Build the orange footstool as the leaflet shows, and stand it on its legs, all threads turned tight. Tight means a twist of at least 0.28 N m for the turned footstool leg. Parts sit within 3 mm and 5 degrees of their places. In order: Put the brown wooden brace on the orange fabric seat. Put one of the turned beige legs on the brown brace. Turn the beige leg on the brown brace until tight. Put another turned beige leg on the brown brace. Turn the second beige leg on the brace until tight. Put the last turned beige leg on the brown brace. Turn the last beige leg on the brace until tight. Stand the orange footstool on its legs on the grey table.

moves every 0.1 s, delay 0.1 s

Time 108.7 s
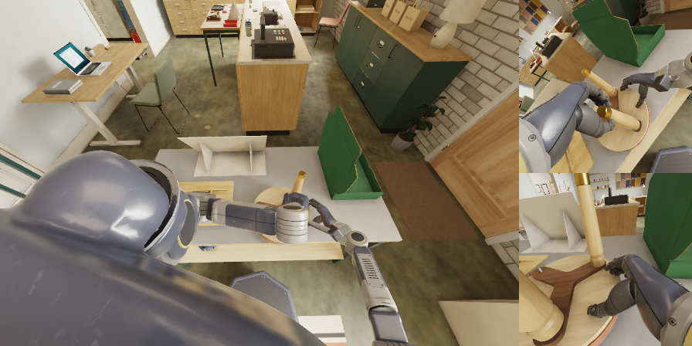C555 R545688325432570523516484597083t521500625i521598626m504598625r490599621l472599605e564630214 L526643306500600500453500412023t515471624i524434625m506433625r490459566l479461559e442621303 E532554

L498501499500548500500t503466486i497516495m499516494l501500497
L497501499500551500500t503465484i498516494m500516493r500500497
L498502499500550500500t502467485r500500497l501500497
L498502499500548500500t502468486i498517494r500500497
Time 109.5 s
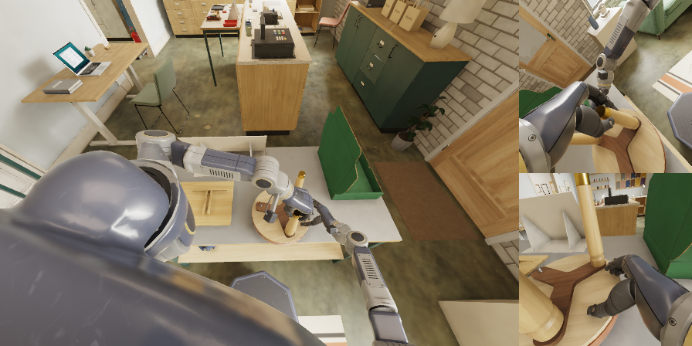C555 R545688325432570523517484597084t521499625i521598626m504598625r490599621l472599605e564630214 L525643306500600500405500531018t516468624i524436625m506434625r490460558l479461553e423582329 E532554

L500501499500540500500t501477491m500513495
L500501499500543500500i498511496r499499499l500499499
L501501498500547500500t500477492i498511497r499499499
L500501498500550500500l500499499
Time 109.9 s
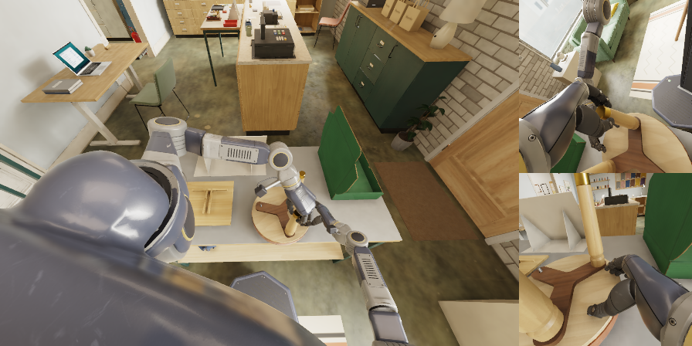C555 R545688325432570523517484597084t521499625i521598626m504598625r490599621l472599605e564630214 L525643306500600501444499583019t516469624i524436625m506434625r490458557l478459552e435581333 E532554

L500501497499551500500e559498510
L500501497500551500500r500499499l500499499
L500501497500551500500e563492503
L500501497500551501500t501477491i499509497m500511496
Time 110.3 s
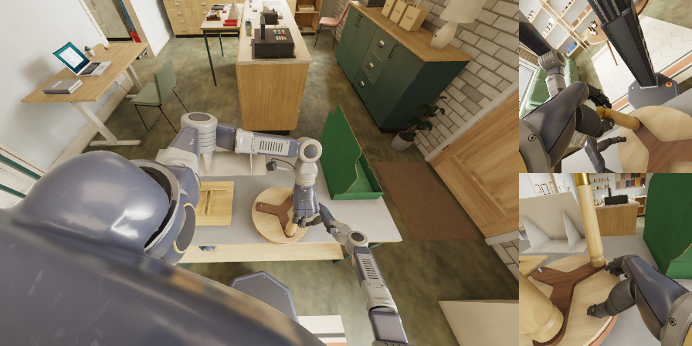C555 R545687325432570523517484597084t521499625i521598626m504598625r490599621l472599605e564630213 L525643306501600500518500598019t515470624i524437625m506435625r490457556l478458551e457578336 E532554

Rt494497500 L500501497501551501500e559490494
L499501496501551500500t500477492m500510496
L499501496501551500500t500476491m500511496e547488489
Rt494498499 L498500496500542501500t500474491i498509497e539490489
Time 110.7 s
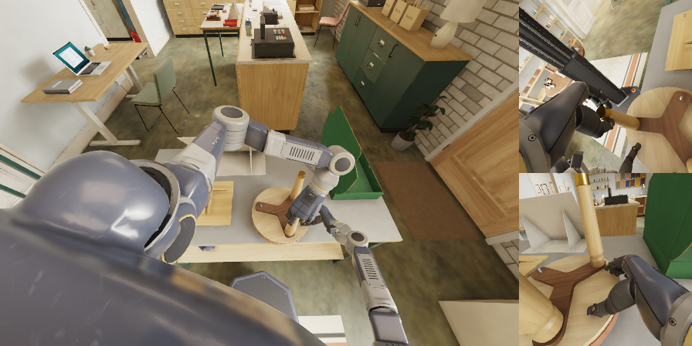C555 R544687325432570523517484597084t521499626i521598626m504598625r491598621l472599605e563630213 L525643306501600500582499558019t516470624i524437625m506435625r490457556l478458551e476573334 E532554

Rt494501500i500498500m500499500 L498500496500522501500t500475491
Rt494502500
Rt494500500 Lt499476491i498508497m500510496
Ri500501500
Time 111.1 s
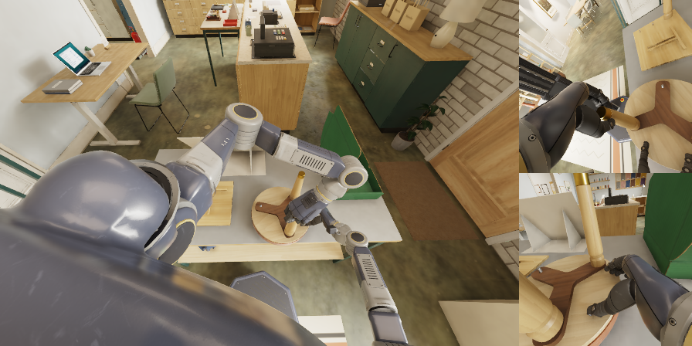C555 R544688325432570523516484597082t522499626i521596626m504598625r491599621l472599605e563630213 L525643306500600499591500541019t516471624i524437625m506436625r490457556l478458551e480572332 E532554

Rt494499499 L497500499t498477492i498508498m500509496
hold
L498500498
hold
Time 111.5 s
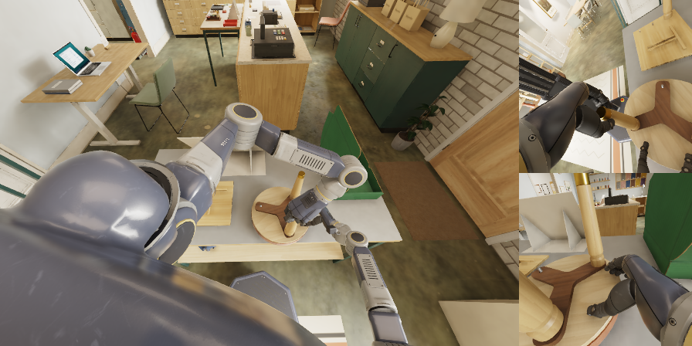C555 R544688325432570523516484597083t522499625i521597626m504598625r491599621l472599605e563630213 L525643306500600499591500541019t516471624i524437625m507435625r490457556l478458551e480572333 E532554

Rt494498500 L498500498500499500500t499484495i499505498m500506497
L498501497501498500500t500496499i500501499m500502499
L498501496501490500500t500501500i500499500m500499500
Rt494497500m500501500 L498501496501471500500t500502500i500498500m500498500
L498501498500455500500t499502499i500496500m500496500e475510506
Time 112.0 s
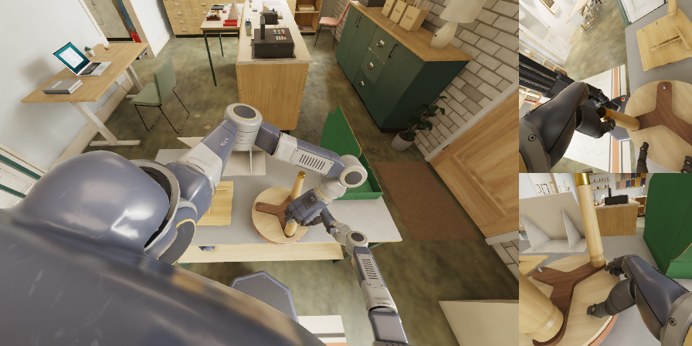C555 R544688325432570523516484597083t522500625i521597626m504598625r491599621l472599605e563630213 L525643306500600500585500553023t516474625i524436625m507435625r490457556l478458551e476574334 E532554

Ri500501500 L498501500500450500500t500503499i500495500m500495500r500500501l500500501
Rt493497499 L498501501501448500500t500502500r500500503l500502504
Rt494500499i500498500m499499500 L498502500500448500500r500501504l500501503e458514501
Rt494503500i500496500m499498500 L499501500500448499500i499499500r500502506l501501504
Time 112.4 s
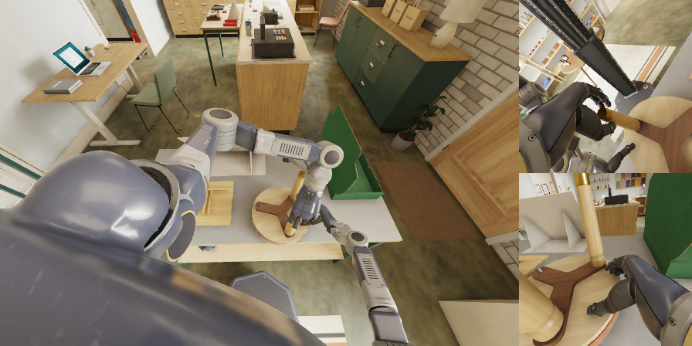C555 R545687325432570523516484597084t521500626i521598626m505598625r491599621l472599605e564630213 L525643306500600500524500597032t515477624i524431625m507430625r490458558l478459553e456579336 E532554

Rt494502500i500498500 L499501499501449499500t500499500r500501504l501500503e456508496
Rt494500500m500499500 L499501499500449500500m500500501r500499503l500500503
Rt494499500i500502500 L499501500500449500500r500500502l500500502e462504491
Rt494498499m500501500 L499501500500450500500r500500502l500500502
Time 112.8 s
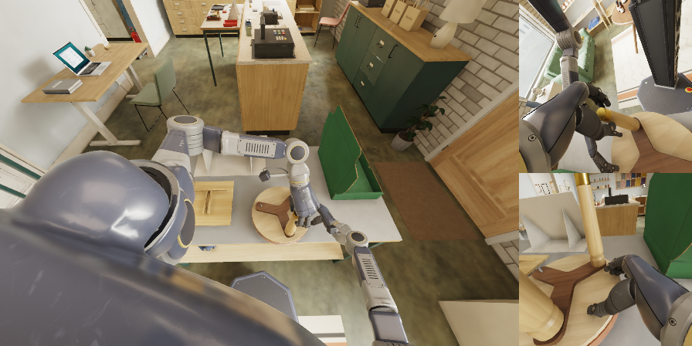C555 R545688325432570523516484597081t521500625i521595626m504597625r491600621l472599605e564630214 L525643306500600500448500585032t515477624i523430625m507429625r490458563l478460557e434581333 E532554

Rt494497499 L499502500501454500500
Ri500501500 L499502499501458500500r500500501e484508491
L499501498500460500500r500501501l501501501e489522487
L500501497500460500500
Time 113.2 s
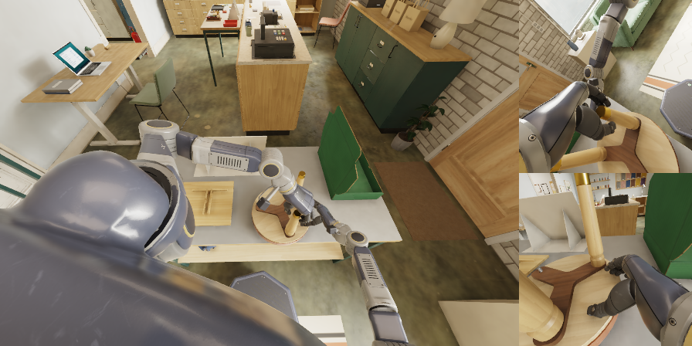C555 R545688325432570523516484597083t521499625i521597626m504598625r490599621l472599605e564630214 L525643306500600500405500533032t515477624i523430625m507429626r490459565l478460558e423585327 E532554

Rt494497500 L500502498500459500500r500501501
L499502498500456500500
L499502498500453501500
L499503499501450501500
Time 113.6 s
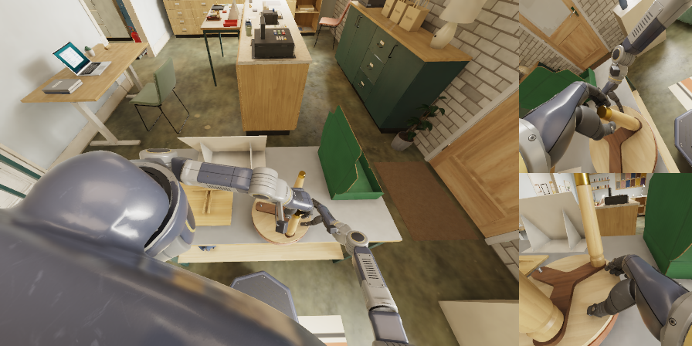C555 R545687325432570523516484597083t521499626i521598626m504598625r490599621l472599605e564630214 L526642306501600499405501468032t515477624i523430625m507429626r490460566l479461559e425605315 E532554

L499503499501449501500
Rt494498499 L499503498500449502500
Rt494499499i500499500 L498504498500452502500e556529475
L497505496501470502500
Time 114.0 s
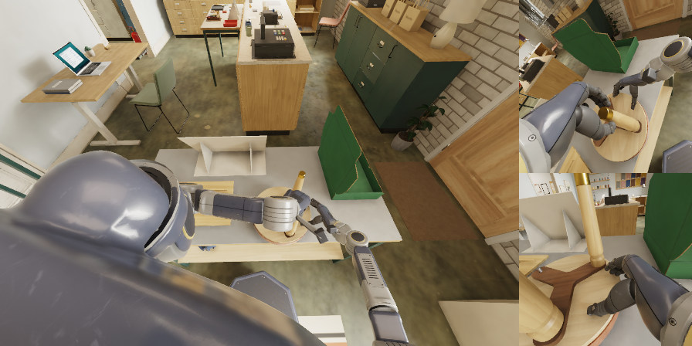C555 R545688325432570523516484597083t521500626i521598626m504598625r490599621l472599605e564630214 L526642306502600499455500411032t515477624i523430625m507429626r490460566l479461559e445623302 E532554

Rt494498500 L497504497501490502500
Ri500501500
Rt494497499
hold
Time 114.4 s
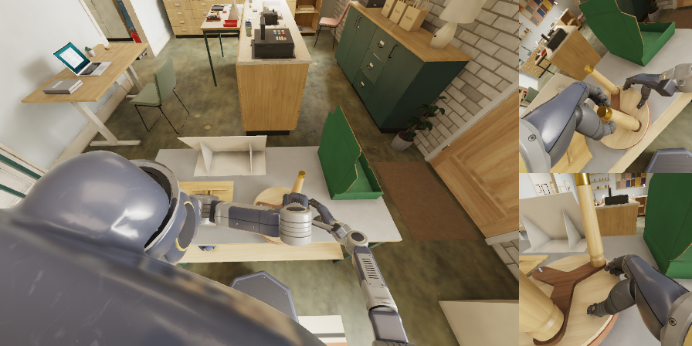C555 R545687325432570523516484597083t521500626i521597626m504598625r490599621l472599605e564630214 L526643306501600500472500404032t515477624i523430625m507429626r490460566l479461559e448624300 E532554

hold
Lt500495500i500504501m500506500
R497507494t494497500 L499502499500501500500
L499502499500502500500t500495500i500505500m500506500
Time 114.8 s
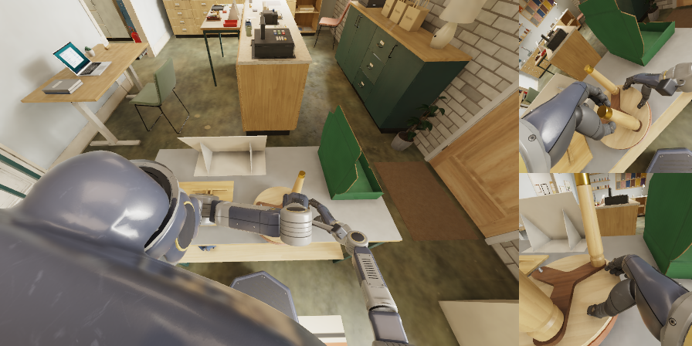C555 R545688325432570523516484597083t521499625i521598626m504598625r491599621l472599605e564630214 L525643306501600500471500404027t515474624i523432626m507432626r490460566l479461559e448624300 E532554

R497508493 L499502498500503500500t500496500i500505499m500501499
L499502498500506500500t499500500i500502499m500502499
L499502498500512500500t501487496i499508498m499508497r500500499l500500499
Rt493496499 L499502499500527501500t502477492i498512496m499513495r500500497l500500497e475484520
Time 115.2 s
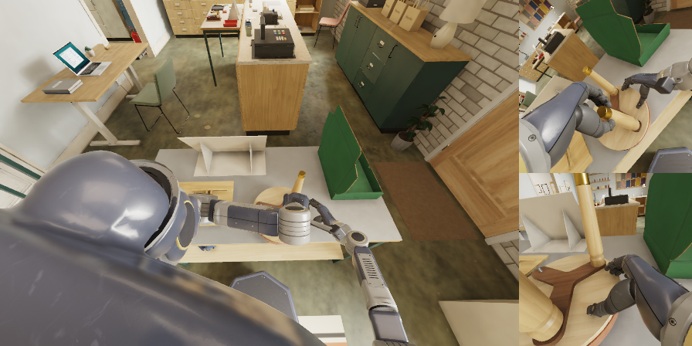C555 R545688325432570523516484597083t522500626i521598626m504598625r491599621l472599605e564630214 L526643306501600500464500407023t515472625i524435625m507434626r490460566l479461559e445623302 E532554

L499502499500543500500i498512496
L498502499500549500500i499511497r500500497l501499497
L498502499500550500500t502478492i499511497m500512495r500500497e463453535
L499502498500550500500t501476491i498513496m500513495l501499498
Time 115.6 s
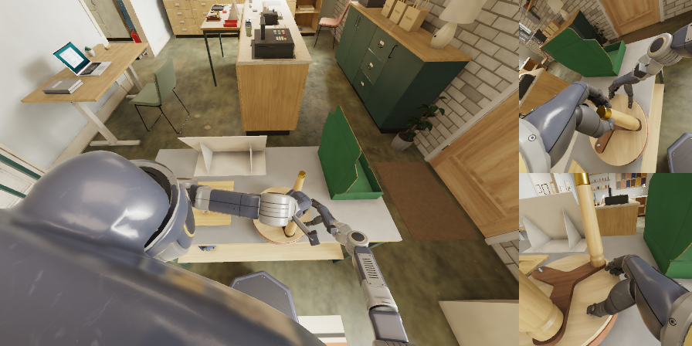C555 R545688325432570523516484597083t522500625i521598626m504598625r491599621l472599605e565630214 L526643306500600500415500447019t516470624i524436625m506436625r490460562l479460556e427607314 E532554

L499502498499548500500t501474490i498514496m500515494r500500497l500500498
L499502498499544500500t501475490m500514494l500500498
L500502498499541500500t502476491i498513496r500499497l500500498
L500502499500539500500t501478492i498511496m500513495l500499498
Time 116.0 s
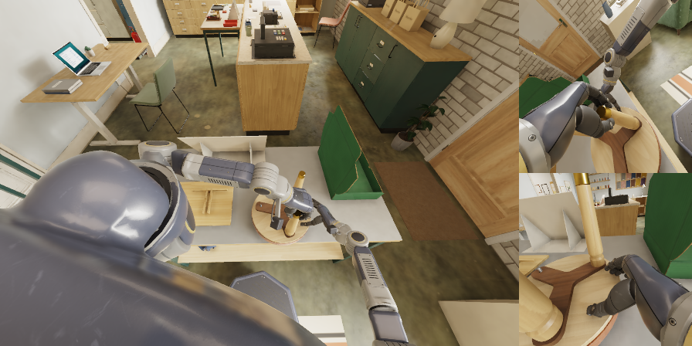C555 R545688325432570523516484597084t522499625i521598626m504598625r491599621l472599605e564630214 L525643306499600500401499515019t515470624i524437625m506435625r490460559l479460553e423584328 E532554

L500502499500539500500t501479493m500512496r500499498
L500501499500541500500t501480494i498510497r500499498l500499499
L500501498499545500500t501481494m500511496
L501502498499549500500r499499499
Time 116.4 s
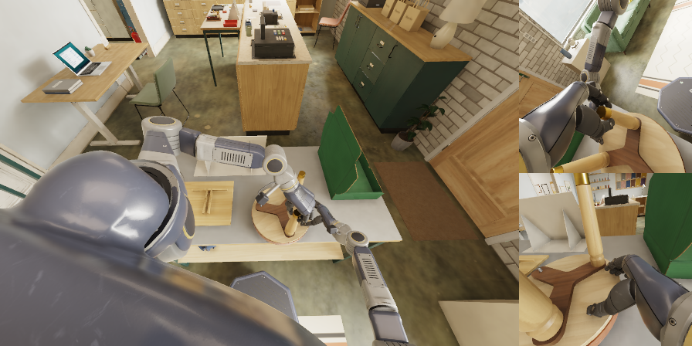C555 R545688325432570523516484597083t522500625i521598626m504598625r491599621l472599605e564630214 L525643306500600500435500576019t516471624i524437625m506436625r490459556l478458551e433580333 E532554

L500501498500551500500t501482494i499509497m500510496r499498499e556502510
L500501498500551500500t500482494
L500501497500551501500t500484495i499508498m500509497e563493505
L500501497501551500500t499487496i498506498m500507497
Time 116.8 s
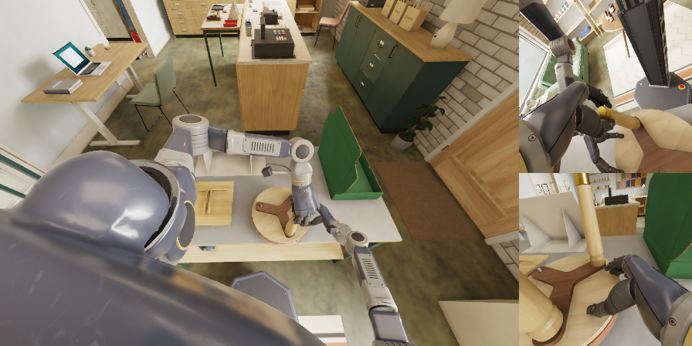C555 R545688325432570523516484597084t522499625i521598626m504598625r491599621l472599605e564630214 L526643306501600500497500600019t516471624i524437625m506436625r490457556l478458551e454579336 E532554

L500501498501551500500t500484495i498506498m500507497e561491496
L500501498500551501500t499481494i498507498m500508497
L500501498500551501500t500478492i499509497m500509496e552488490
L500501497501550500500t500477492i499510497m499510496
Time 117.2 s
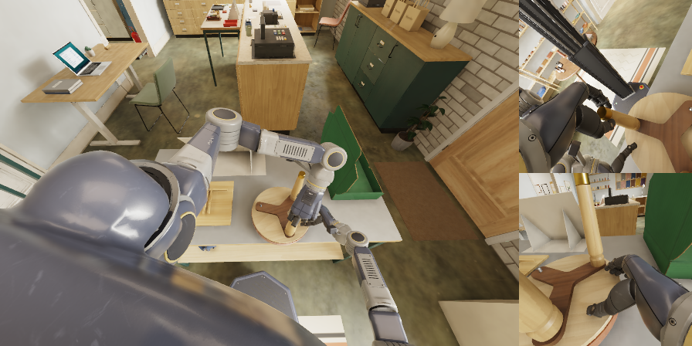C555 R545688325432570523516484597084t522499625i521598626m504598625r491599621l472599605e564630213 L526643306500600499568500573020t516471624i524437625m506437625r490457556l478458551e475574334 E532554

L499501497501534500500
Rr496500501 Lt499477492i498510497
L499501498t498478493m500510496
hold
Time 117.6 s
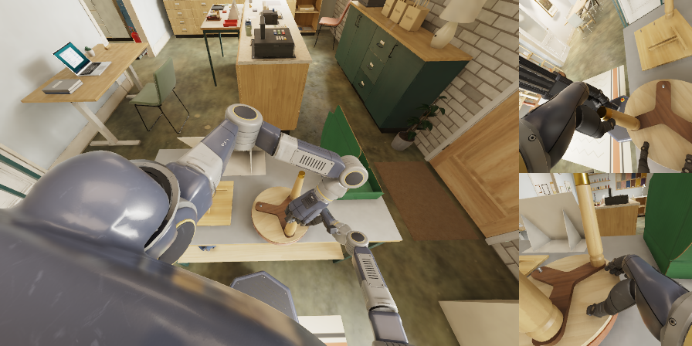C555 R545688325432570523516484597084t522499625i521598626m504598625r491599621l472599605e564630213 L525643306500600500591500542019t517471624i524437625m506437625r490457556l478458551e480572333 E532554

Lt498482495i498508498m500508497
L499501497501499500500t499492498i499503499m500503499
L499501497501496500500t500501500i500499500m500499500
L499501498500480500500t500501500i500498500m500498500e494504501
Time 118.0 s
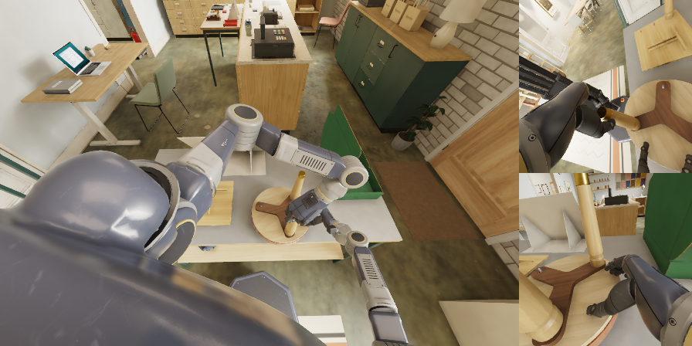C555 R545688325432570523516484597084t522499625i521598626m504598625r491599621l472599605e564630213 L525643306500600500590500543021t517472624i524436625m506436625r490457556l478458551e480573333 E532554

L499501498500460499500t500502500i500497500m500497500
L499502499500450499500t500503500i500496500m500496500e470513506
L498502500500449500500t499504500i500495500m500495500r500502504l500502502
L498501501500449500500r500501504l501502503e460512503
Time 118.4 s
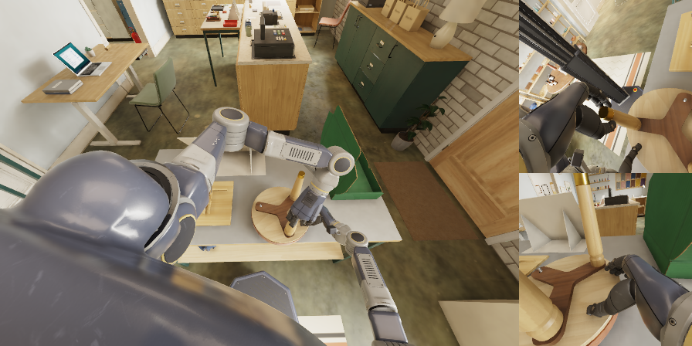C555 R545688325432570523516484597083t522500625i521598626m504598625r491599621l472599605e564630214 L526643306500600500550500587029t517476625i524432625m506433625r490457556l478458551e465577336 E532554

L499501500500448500500t499501500r500502507l501503504
L499501500500448500500t499499500l501501505e456511497
L499501500500449500500r500501505
L499501500500449500500r500500502l500500503e459505492
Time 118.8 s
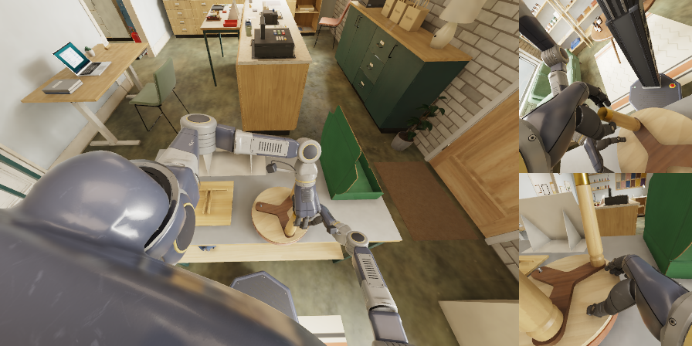C555 R545688325432570523516484597083t522500625i521598626m504598625r491599621l472599605e564630214 L526643306500600500473500596033t516477625i524429625m506430625r490460563l479461557e442581335 E532554

L499501500501449500500r500500502
L499502500501453500500
L498502499500457500500
L499501498500459500500e486517488
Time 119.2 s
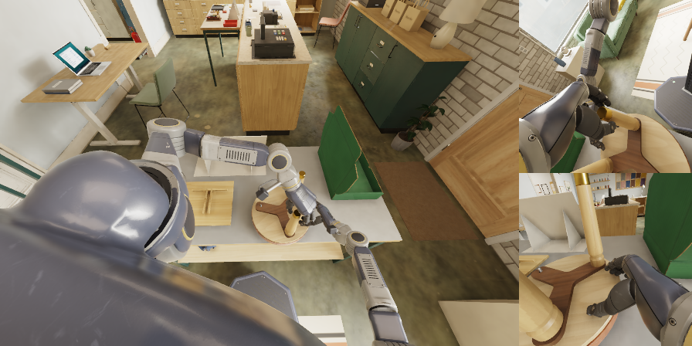C555 R545688325432570523516484597083t522500625i521598626m504598625r491599621l472599605e564630214 L526643306500600500415500552032t515477625i524429625m506430625r490460566l479461559e426580331 E532554

L500501498500460500500
L499502498500460500500
L499503498501458501500e507546477
L500502498501454501500
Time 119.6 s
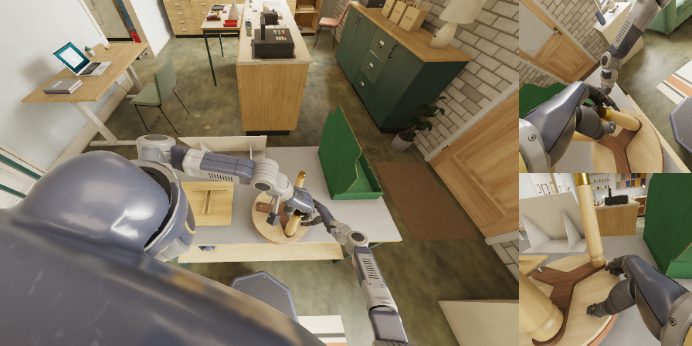C555 R545688325432570523516484597083t522500625i521598626m504598625r491599621l472599605e564630214 L526643306500600500400500493032t515477625i524429625m506430625r490460566l479461559e422597320 E532554

L499502498500450501500
L499503499500449501500
L499504499501449501500e553540475
L499504499501449502500e558532475
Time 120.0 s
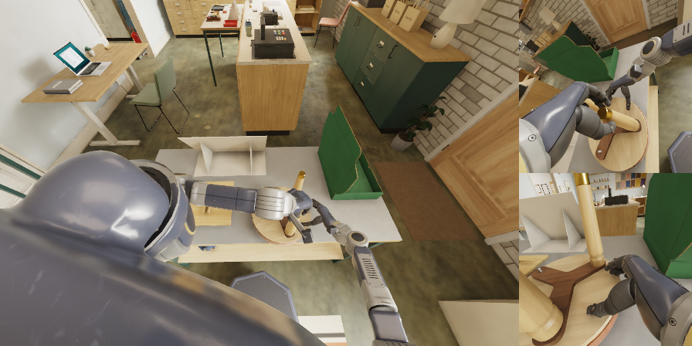C555 R545688325432570523516484597083t522500625i521598626m504598625r491599621l472599605e564630214 L526642306502600499433501426032t515477625i524429625m506430625r490460566l479461559e438618307 E532554

L497504497500462502500e545520481
L496504496500483502500
hold
hold
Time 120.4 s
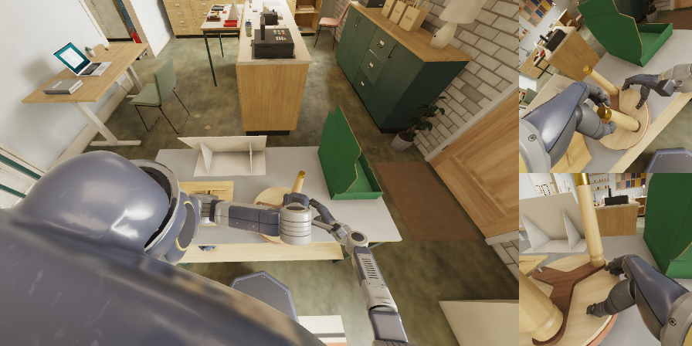C555 R545688326432570523516484597083t522500625i521598626m504598625r491599621l472599605e564630214 L526642306501600500472500404032t515477625i524429625m506430625r490460566l479461559e448624301 E532554

L498503499
hold
hold
hold
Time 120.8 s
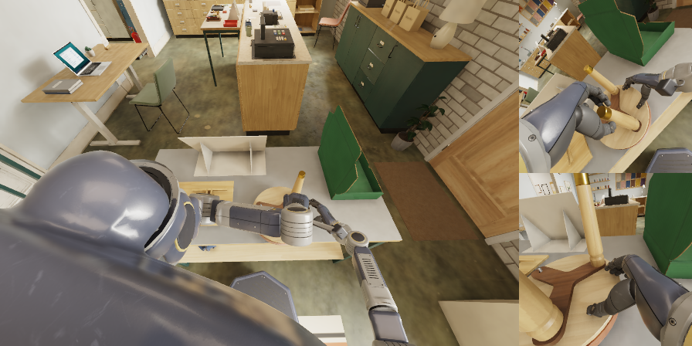C555 R545688325432570523516484597083t522500625i521598626m504598625r491599621l472599605e564630214 L526643306500600500471500404032t515477625i524429625m506430625r490460566l479461559e448624301 E532554

L498503500
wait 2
Lt500499500i500501500m500501500
Lt500494500i500505500m500505500
L499501499500501500500i500505500
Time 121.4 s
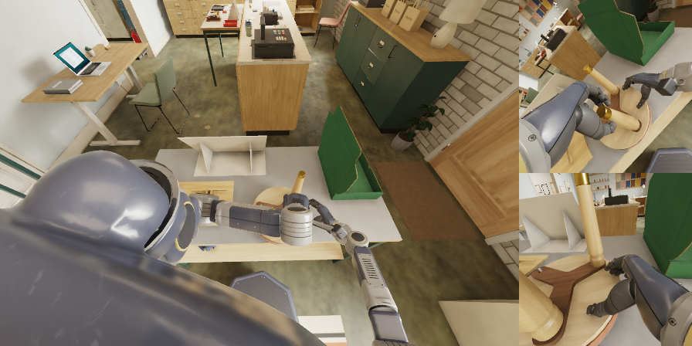C555 R545688325432570523516484597083t522500625i521598626m504598625r491599621l472599605e564630214 L526643306500600500471500404029t516475625i524431625m506431625r490460566l479461559e448624301 E532554

L498501499500502500500t499495500i500505500m500505500
L498501499500503500500t500499500i500501500m500501500
L499501499500505500500t501486496i499506498m500507497r500500499l500499499
L499502499500511500500t502473490i498513496m500513494r500500497l501499498
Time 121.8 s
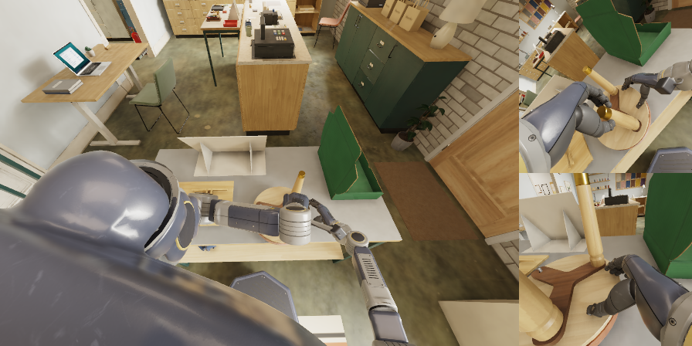C555 R545688325432570523516484597083t522500625i521598626m504598625r491599621l472599605e564630214 L526643306500600500466500406022t515471625i524435625m506434626r490460565l478461559e447623301 E532554

L499501500501528500500t503468487i498515495m500516493l501499497e473483520
L499501500501543500500t503471488m500515494r500500497
L498501500500549500500r500500497l501500498
L498501500500550500500t502472489i498512496l500500498e462452535
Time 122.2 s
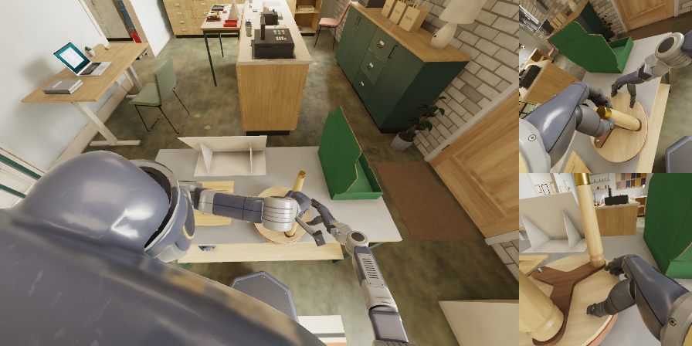C555 R545688325432570523516484597083t522500625i521598626m504598625r491599621l472599605e565630214 L526643306500600500421500439019t517469624i524436625m506435625r490460562l479460556e431612311 E532554

L499502499500549500500t501474490m499513494r500500497l500500498
L499502498499547500500t500477492i498511497m499512495l500500498
L499502499499544499500t500479492i498510497r500499497l500499498
L500501499499541499500t500480493m501511496l500499498
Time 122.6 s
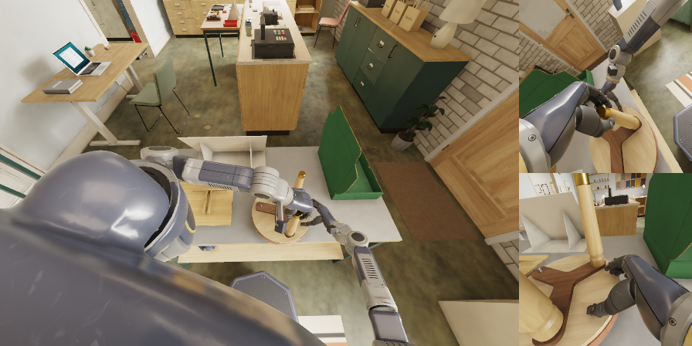C555 R545688325432570523516484597083t522499625i521598626m504598625r491599621l472599605e564630214 L525643306499600500400499506019t516469624i524436625m505435625r490460559l479460553e422589325 E532554

L500501499500539500500t500481493i498509497r500499498e521469523
L501501499500539500500t500480493i498510497r500499498l500499499
L501501499500541499500l500499499
L500501499500544499500t500478492r500499499
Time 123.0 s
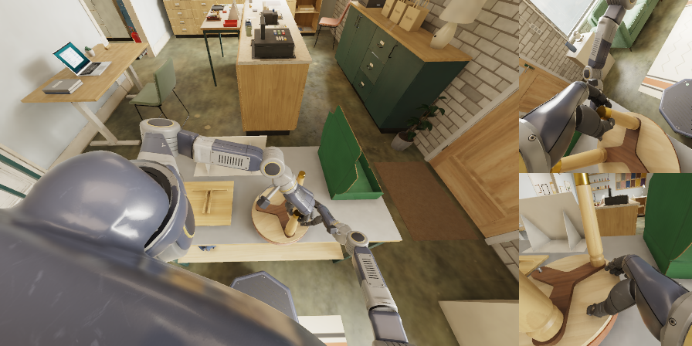C555 R545688325432570523516484597083t522499625i521598626m504598625r491599621l472599605e564630214 L526643306500600501422499562019t516470624i524436625m506435625r490458556l478459551e429580332 E532554

L500501498499548500500e548505511
L500501498500551501500
L500501498500551500500e560497509
L500501497500551500500
